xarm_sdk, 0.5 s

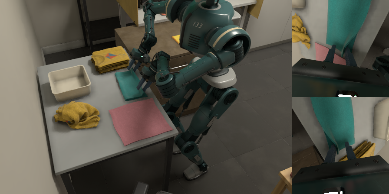R 339 -243 44, 57 0 -82, 82 -6 57, 30. L 351 -52 45, 58 -1 -81, -81 7 -58, 30. Base. Camera 745 963 988, -28 -68 -68, -92 38 0
right.set_servo_cartesian([338.6, -242.6, 43.6, 145.0, -1.9, 87.0])
right.set_gripper_position(233)
left.set_servo_cartesian([351.5, -52.5, 45.3, -144.6, 1.9, -93.5])
left.set_gripper_position(233)
base.move(0.0, 0.0, 0.0)

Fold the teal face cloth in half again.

right.set_servo_cartesian([322.5, -240.4, 68.1, 157.9, -2.6, 80.5])
right.set_gripper_position(297)
left.set_servo_cartesian([335.0, -46.4, 74.7, -157.4, 0.9, -93.4])
left.set_gripper_position(257)
base.move(-0.1, 0.1, 0.0)
